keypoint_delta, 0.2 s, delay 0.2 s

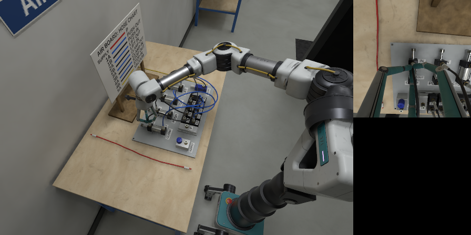R -156 892 583, -1 100 0, 71 0 70, 2, tips 0 -5 199, 9 4 199, -5 3 198. Base. Camera 1841, 0 83 56, 100 1 0

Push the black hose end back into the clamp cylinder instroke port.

R501524502472500469532500529t500527488i464481482m534480482 B500500500
